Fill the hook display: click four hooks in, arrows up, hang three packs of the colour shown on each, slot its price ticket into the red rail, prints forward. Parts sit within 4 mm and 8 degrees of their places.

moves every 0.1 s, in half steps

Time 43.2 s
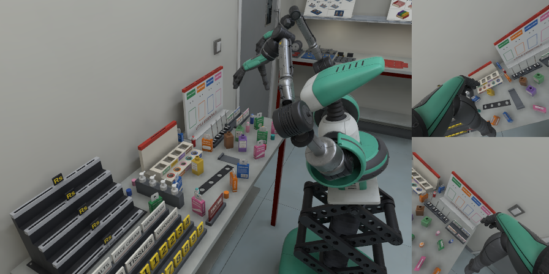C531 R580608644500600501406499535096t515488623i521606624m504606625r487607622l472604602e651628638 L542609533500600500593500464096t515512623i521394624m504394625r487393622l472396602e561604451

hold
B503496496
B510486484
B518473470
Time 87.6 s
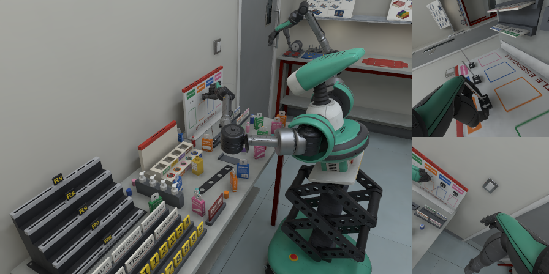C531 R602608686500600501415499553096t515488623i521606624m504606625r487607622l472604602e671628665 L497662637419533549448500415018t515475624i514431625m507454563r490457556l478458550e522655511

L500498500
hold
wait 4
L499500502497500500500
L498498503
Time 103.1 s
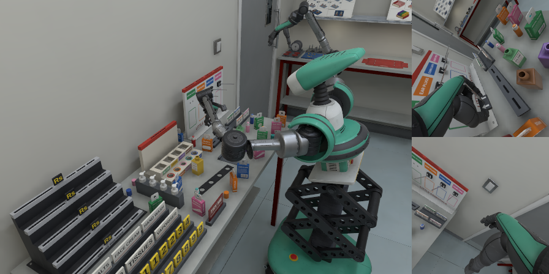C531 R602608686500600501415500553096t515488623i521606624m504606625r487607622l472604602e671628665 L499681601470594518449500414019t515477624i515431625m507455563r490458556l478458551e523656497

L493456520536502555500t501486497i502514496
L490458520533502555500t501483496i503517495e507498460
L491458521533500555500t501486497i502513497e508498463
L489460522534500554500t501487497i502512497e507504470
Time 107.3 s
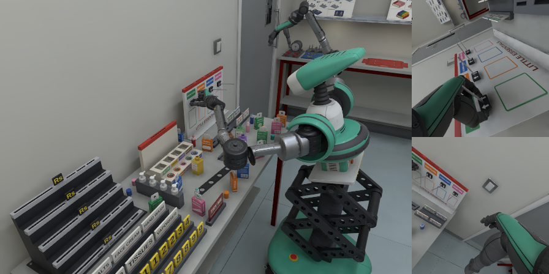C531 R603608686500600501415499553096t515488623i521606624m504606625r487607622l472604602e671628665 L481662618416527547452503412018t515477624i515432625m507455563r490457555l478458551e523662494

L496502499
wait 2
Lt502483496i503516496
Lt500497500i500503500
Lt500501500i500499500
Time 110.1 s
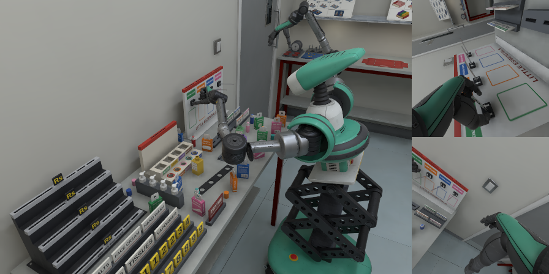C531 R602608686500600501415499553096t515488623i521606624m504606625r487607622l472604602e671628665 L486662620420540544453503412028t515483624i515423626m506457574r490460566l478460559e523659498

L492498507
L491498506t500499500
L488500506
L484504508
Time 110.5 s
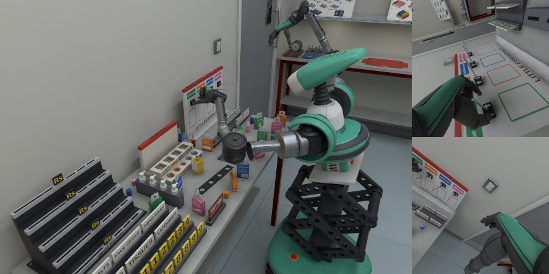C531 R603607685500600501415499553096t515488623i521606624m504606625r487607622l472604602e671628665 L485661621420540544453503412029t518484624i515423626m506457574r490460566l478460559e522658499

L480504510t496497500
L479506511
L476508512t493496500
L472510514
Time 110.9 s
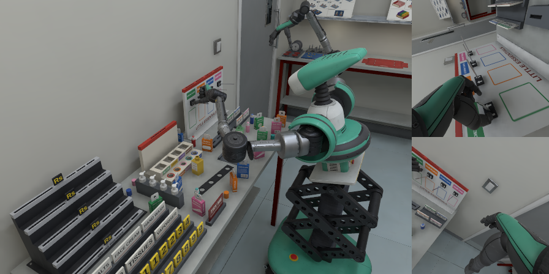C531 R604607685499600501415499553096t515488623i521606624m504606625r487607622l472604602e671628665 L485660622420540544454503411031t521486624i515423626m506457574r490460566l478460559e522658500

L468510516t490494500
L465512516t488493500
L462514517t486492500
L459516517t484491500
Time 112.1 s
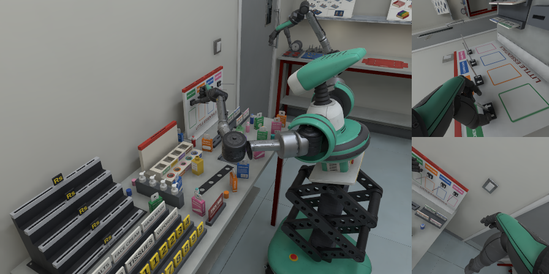C531 R603607685500600501415499553096t515488623i521606624m504606625r487607622l472604602e671628665 L485661622419542541457504410030t517485625i515423626m506457574r490460566l478460559e522658501

L478502513500508503500
L475502516
L472502517t483486496
L468504519499508504500t482485496
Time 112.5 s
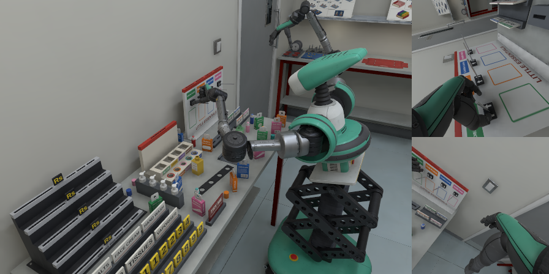C531 R604607684499600501415499553096t515488623i521606624m504606625r487607622l472604602e671628665 L485660622419542541457504410031t518485624i515423626m506457574r490460566l478460559e522658501

L464506521
L461508521t480483496
L457510523499510504500
L455512523t477482496
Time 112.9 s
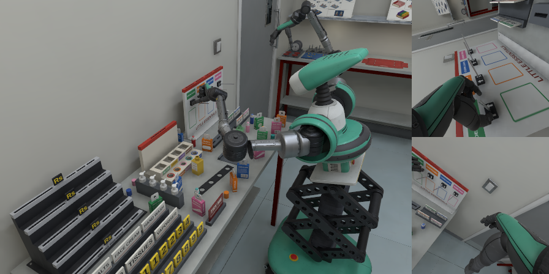C531 R604607684499600501415499553096t515488623i521606624m504606625r487607622l472604602e671628665 L485660622419541541456504410031t522486624i515423626m506457574r490460566l478460559e522658502

L488510509498500499500i500499500
L488512509
Lt478485495
Lt484484496
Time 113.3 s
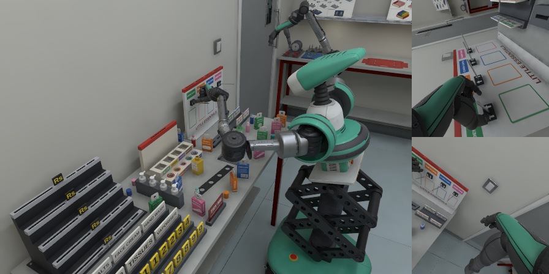C531 R603607685500600501415499553096t515488623i521606624m504606625r487607622l472604602e671628665 L486661622418543538460504409028t512483624i515423626m506457574r490460566l478460559e522658502

Lt485485496
Lt486486496
L484504511
Lt487486496
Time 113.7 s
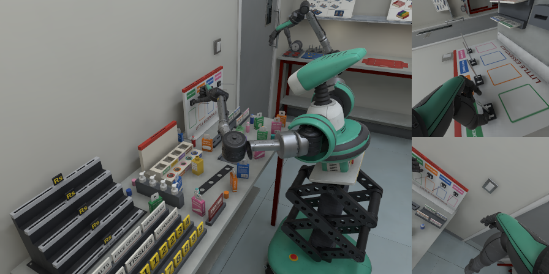C531 R603607685500600501415499553096t515488623i521606624m504606625r487607622l472604602e671628665 L486661622418543539459504409028t512482624i515423626m506457574r490460566l478460559e522659502

L486504509t488487497
L487502508t489487497
L490502507t496491499i500503500
L494502505500508503500t502492499i501507499
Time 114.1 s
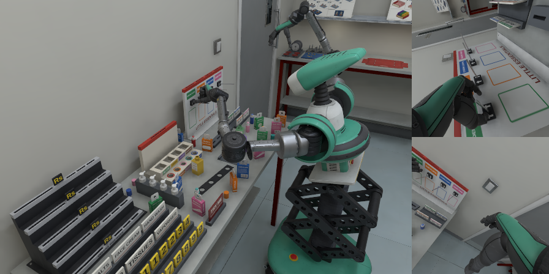C531 R603607685500600501415499553096t515488623i521606624m504606625r487607622l472604602e671628665 L486661622419542540458504409026t512482624i515424626m506457574r490460566l478460559e522659501

L500502500t504486498i502514498m500500498r500500497l501500498
L513506490498510503500t503498500i500501500m500500501r499500500l501500500
L531504476499512504500t502503501r500500501
L553500463500510503500
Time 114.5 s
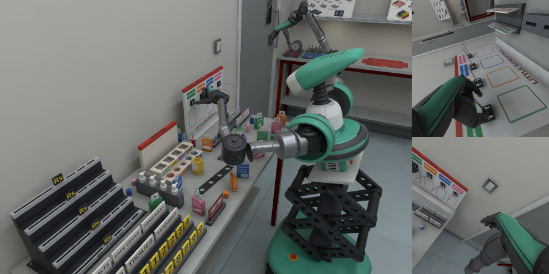C531 R602608686500600501415500553096t515488623i521606624m504606625r487607622l472604602e671628665 L488662620420541544453503412022t513480624i516428625m506457574r490460565l479461559e522659497

L565494454500506503500t504502500
L567490455t502500500
L560492460500502500500t500500499
L545494471t499500500
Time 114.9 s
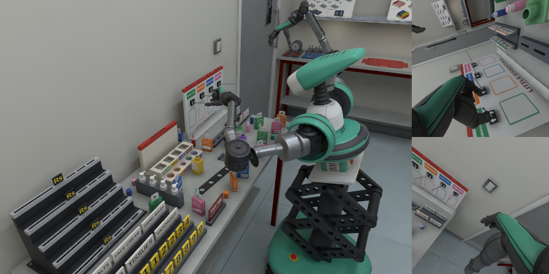C531 R603608686500600501415499553096t515488623i521606624m504606625r487607622l472604602e671628665 L503660610421539547450503413024t516481624i515426626m506457575r490460566l479461559e525660487

L526496482t499500500e505490484
L512496491
hold
hold
hold
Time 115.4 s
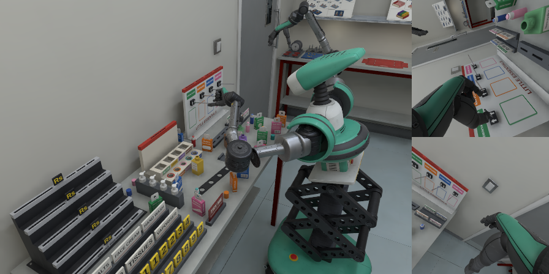C531 R602608686500600501415499553096t515488623i521606624m504606625r487607622l472604602e671628665 L505660608421540546450503413024t515481624i515426626m506457575r490460566l479461559e525658485

B497502504
B489509514
B478518529
B469526541
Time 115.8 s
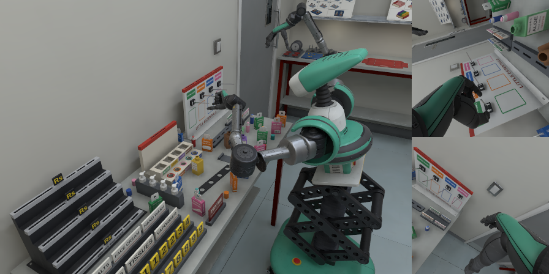C531 R597609678500600500412500548096t515488623i521606624m504606625r487607622l472604602e668628661 L504660595418540542455502411024t515481624i515426626m506457575r490460566l479461559e529658475

B464530548
B463530549
B467527545
B475520534
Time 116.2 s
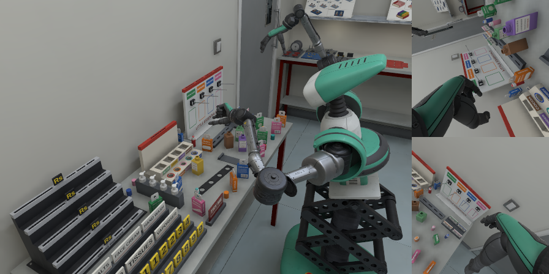C531 R586607650500600501407499536096t515488623i521606624m504606625r487607622l472604602e658628645 L505659556414540531468503405024t515481624i515426626m506457575r490460566l479461559e546658442

B486512519
hold
hold
hold
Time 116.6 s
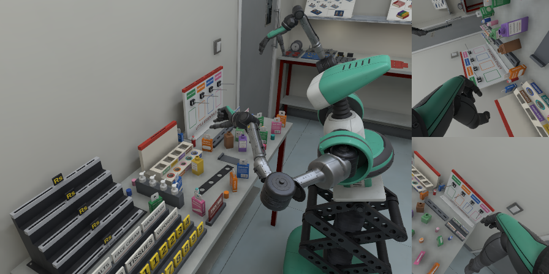C531 R585608647500600501406499534096t515488623i521606624m504606625r487607622l472604602e656628642 L506660551413540529469503405024t515481624i515426626m506457575r490460566l479461559e551659435

hold
hold
hold
hold
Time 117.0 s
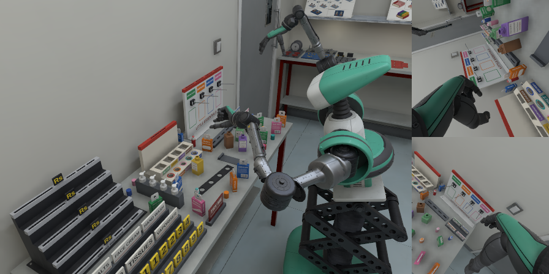C531 R585607647500600501406499534096t515488623i521606624m504606625r487607622l472604602e656628642 L506660551413540529470503405024t515481624i515426626m506457575r490460566l479461559e551658435

hold
hold
hold
L497504508t500497500i500503500
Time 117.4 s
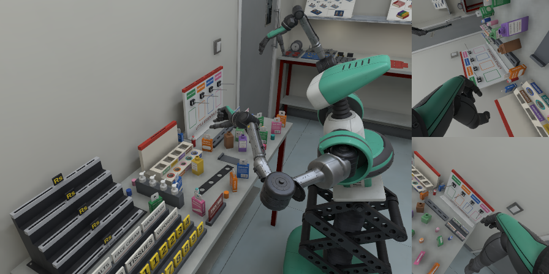C531 R585608647500600501406499534096t515488623i521606624m504606625r487607622l472604602e656628642 L506660552413540529470503405024t515481624i515426626m506457575r490460566l479461559e551658435

L491510518498500499500
L479522537494500498500t501488498i501512498m500500498r500500498l500500499
L470530553492500497500t500499500i500501500m500499500r499500500l500501500
L464540568492500497500t500491498i500510498m500500499r500500499l500500499
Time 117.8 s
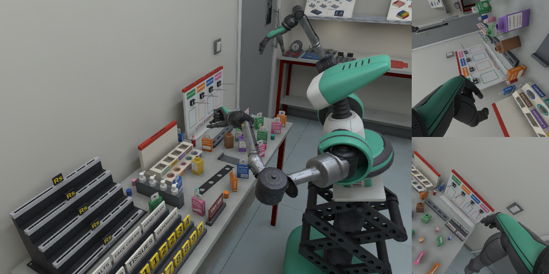C531 R585608647500600501406499534096t515488623i521606624m504606625r487607622l472604602e656628642 L501665560414543527470500405015t516474624i516433625m506457574r490460565l479461559e547659442

L460544575492500497500t499503501i499496501m500500501r500500501l500500501
L457546580491500496500
L455546579490502497500
L456544577491502498500
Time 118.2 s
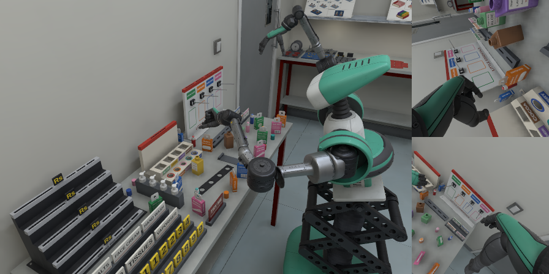C531 R585608647500600501406499534096t515488623i521606624m504606625r487607622l472604602e656628642 L491675576415547525469494405017t515476624i515431626m506457574r490460566l479461560e542661459

L457546570492500497500t500501500
L455546559494500498500
L454544548496500499500e503502562
L456538535
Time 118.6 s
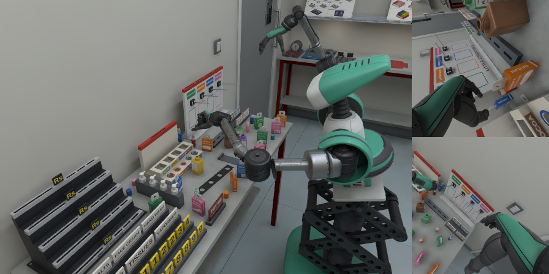C531 R585608647500600501406499534096t515488623i521606624m504606625r487607622l472604602e656628642 L481684588416549522469490405018t515476624i515430626m506457574r490460566l479461560e542662475

L462532524
L472524514
L484514508
L493504502
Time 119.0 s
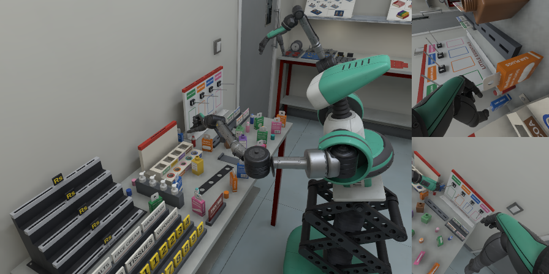C531 R585608647500600501406499534096t515488623i521606624m504606625r487607622l472604602e656628642 L476688590416549522469490405018t515476624i515430626m506457574r490460566l479461560e543664481

hold
hold
L500500500
hold
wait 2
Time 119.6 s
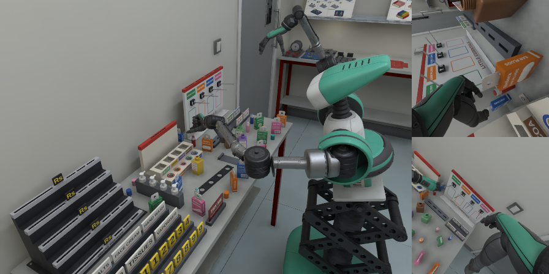C531 R585608647500600501406500534096t515488623i521606624m504606625r487607622l472604602e656628642 L476689590415549522469490405018t515476624i515430626m506457574r490460566l479461560e543664482

L493504500
L484512501
L475520506501498498500
L469526511
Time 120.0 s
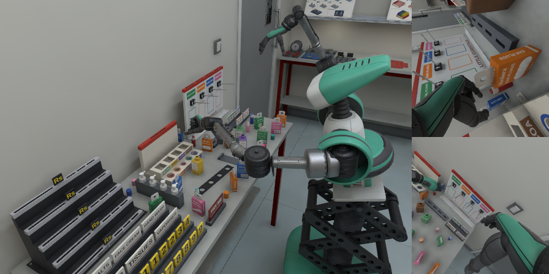C531 R585608647500600501406499534096t515488623i521606624m504606625r487607622l472604602e656628642 L473691591416549522470491405018t515476624i515430626m506457574r490460566l479461560e543665484

L466528515
L468528516
L472526517
L478522513
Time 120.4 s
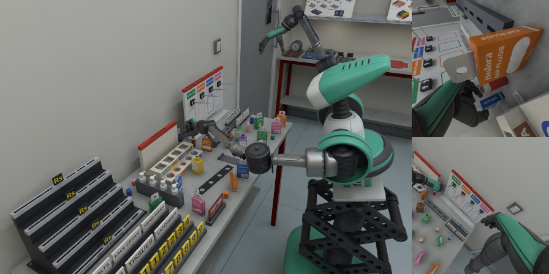C531 R585608647500600501406499534096t515488623i521606624m504606625r487607622l472604602e656628642 L465698594416549522470491405018t515476624i515430626m506457574r490460566l479461560e545667493

L483516509
L488510506
L495504504
hold
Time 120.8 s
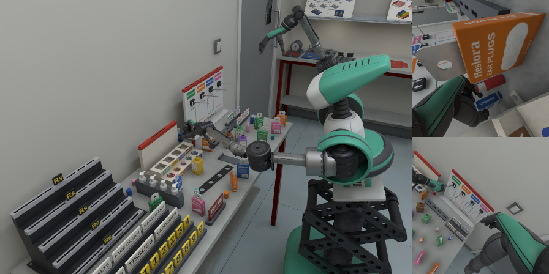C531 R585608647500600501406499534096t515488623i521606624m504606625r487607622l472604602e656628642 L463699595415549522471491405018t515476624i515430626m506457574r490460566l479461560e547668498

hold
Lt500497500i500504500
Lt500491500i500509500
Lt500488500i500512500
Lt500498500i500504499
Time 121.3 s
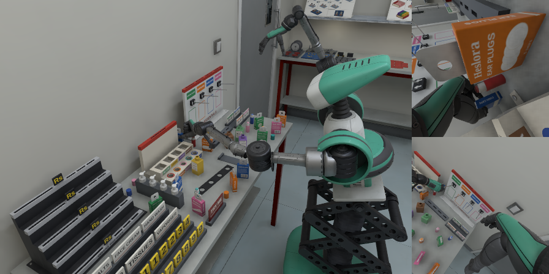C531 R585608647500600501406499534096t515488623i521606624m504606625r487607622l472604602e656628642 L463699595415549522471491405008t515470625i515437626m506457574r490460566l479461560e547668498

Lt501495498i501507497m500500498r500500498l500500499
Lt501490497i502511496m500500497r500500497l500500497
Lt501488496l501500497
Lt501488497m500500497r500500497
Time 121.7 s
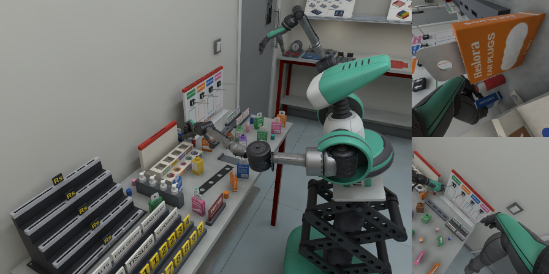C531 R585608647500600501406500534096t515488623i521606624m504606625r487607622l472604602e656628642 L463699595415549522471491405007t515469624i516439625m506457572r490460563l479461557e547668498

Li501510497m500500497r500500497l501499498
Lm500500497l501500498
Lm500500497r500500497l500500498
L500498500m500500497l500500498
L500494500
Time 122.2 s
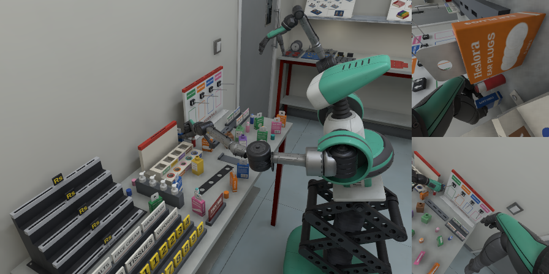C531 R585608647500600501406499534096t515488623i521606624m504606625r487607622l472604602e656628642 L463699595415549521471491405007t515469624i515438625m506456567r490460560l479460554e547668498

L500488500m500500497r500499497l500499498
L503476500
L505462496
L511448496m500499498r499499499l500499499
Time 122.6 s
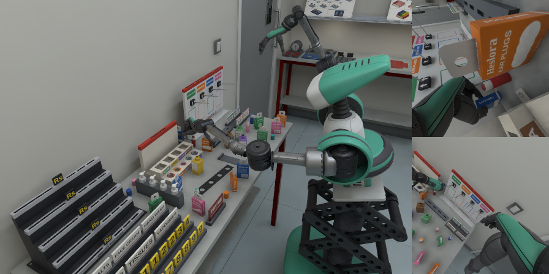C531 R585608647500600501406500534096t515488623i521606624m504606625r487607622l472604602e656628642 L464695595415549522471491405007t515469624i515438625m506456565r490459557l479459552e547666497

L515438494
L519432495e490462477
L520430493r500498499
L524430491
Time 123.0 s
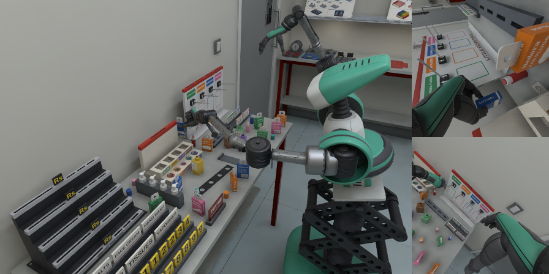C531 R585608647500600501406499534096t515488623i521606624m504606625r487607622l472604602e656628642 L467682594415549522471491405007t515469624i515438625m506455563r490458556l478458551e545659492

L528436486500498500500
L536448472500494500500
L547464455500492500500
L557478435500488500500
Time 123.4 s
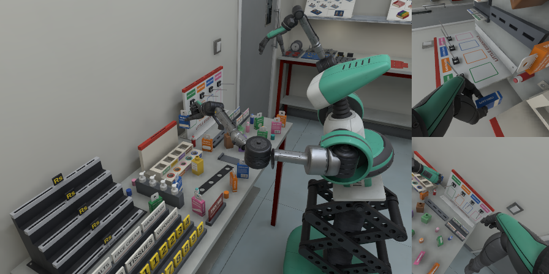C531 R585608647500600501406500534096t515488623i521606624m504606625r487607622l472604602e656628642 L475671589415549519473491404007t515469624i515438625m506455563r490457556l478458551e543654482

L564490423500484500500
L567498415500482500500e497496408
L571502413498482499500
L571502413498482499500
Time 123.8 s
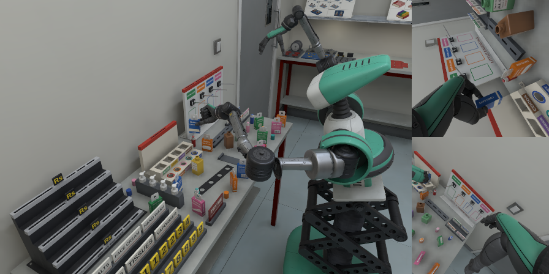C531 R585608647500600501406500534096t515488623i521606624m504606625r487607622l472604602e656628642 L487670574413548511483491402007t515469624i515438625m506455563r490457556l478458551e542654463

L571502413500482500500
L567508418500484500500
L560516428498484499500
L544532445498488499500e511508458
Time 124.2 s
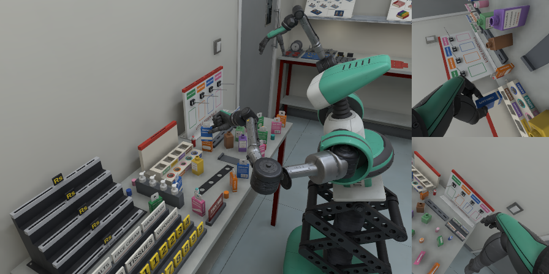C531 R585608647500600501406500534096t515488623i521606624m504606625r487607622l472604602e656628642 L503672555413548500495491400007t515469624i515438625m506455563r490457556l478458551e545656449

L529550462498492499500e510514467
L515568481
L505576494
L501574498
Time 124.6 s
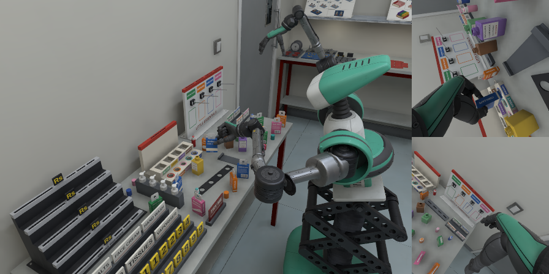C531 R585608647500600501406499534096t515488623i521606624m504606625r487607622l472604602e656628642 L507685550413549496499491400007t515469624i515438625m506455563r490457556l478458551e546660444

L500564500
L500546500
L500530500
hold
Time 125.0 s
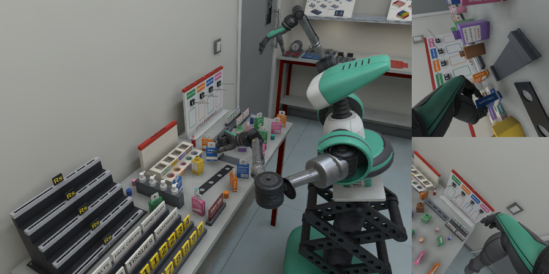C531 R585608647500600501406499534096t515488623i521606624m504606625r487607622l472604602e656628642 L507695550413549496499490400007t515469624i515438625m506455563r490457556l478458551e547666444

hold
L500498500
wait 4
L502500501502498501500
L502502501503498502500
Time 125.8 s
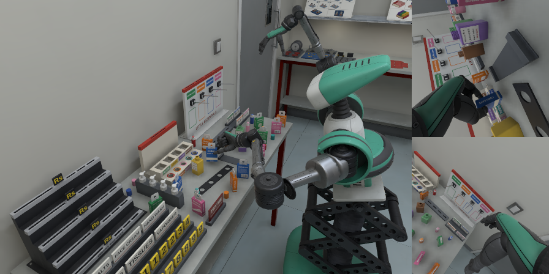C531 R585608647500600501406499534096t515488623i521606624m504606625r487607622l472604602e656628642 L507695550413549496499491400007t515469624i515438625m506455563r490457556l478458551e547666444

L502506501505498504500
L503508500506496505500
L504510501506496505500
L505508504508496506500
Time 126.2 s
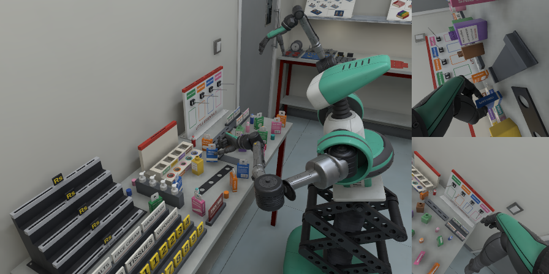C531 R585608647500600501406500534096t515488623i521606624m504606625r487607622l472604602e656628642 L508697550412546496502495400007t515469624i515438625m506455563r490457556l478458551e547668444

L503510502505496506500t500490497i502511497
L502510501504496505500
L502510501e499502504
L502510501
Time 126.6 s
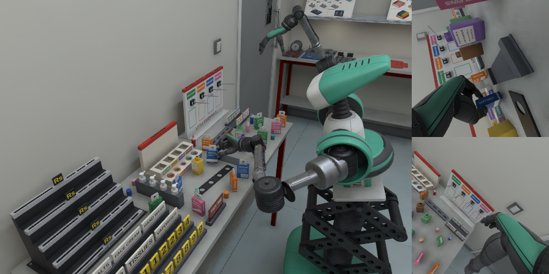C531 R585608647500600501406499534096t515488623i521606624m504606625r487607622l472604602e656628642 L508699551410544495504498400007t515469624i516438626m506455563r490457556l478458551e547671445

L500508500
L500510500
L500508500
L500508500
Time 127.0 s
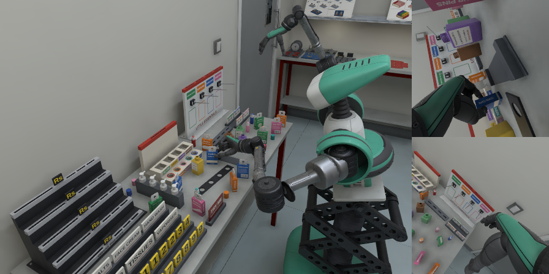C531 R585608647500600501406499534096t515488623i521606624m504606625r487607622l472604602e656628642 L508701551410544495504498400007t514469624i516438626m506455563r490457556l478458551e547671445

L500498500
hold
hold
hold
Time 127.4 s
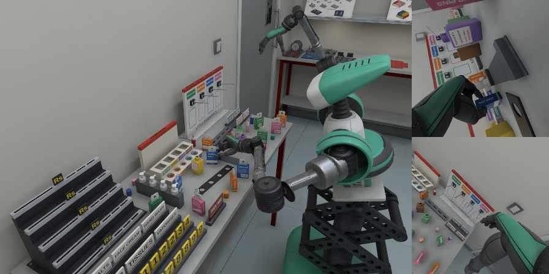C531 R585608647500600501406500534096t515488623i521606624m504606625r487607622l472604602e656628642 L508701551410544495504498400007t514469624i516438626m506455563r490457556l478458551e547671445

hold
hold
Lt502493498i501507498
Lt500498500i500502500
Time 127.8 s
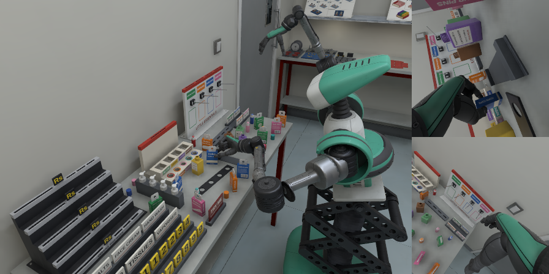C531 R585608647500600501406499534096t515488623i521606624m504606625r487607622l472604602e656628642 L508700551410544495504498400007t514469624i516438626m506455563r490457556l478458551e547671445

Lt500501500i500499500
Lt500501500i500499500
Lt500502500i500498500
Lt500502500i500498500
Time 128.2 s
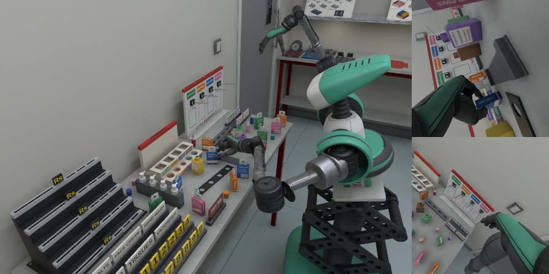C531 R585608647500600501406499534096t515488623i521606624m504606625r487607622l472604602e656628642 L508700551410544495504498400010t514471624i516436626m506455563r490457556l478458551e547671445

Lt500507500i500493500m500500502r500501502l500501502
Lt501509500i500491499m500500504r500500504l500501504
Lt501507500i499492499m500500506r500501504l500501503
Li499496500m500500506r500503504l501502503
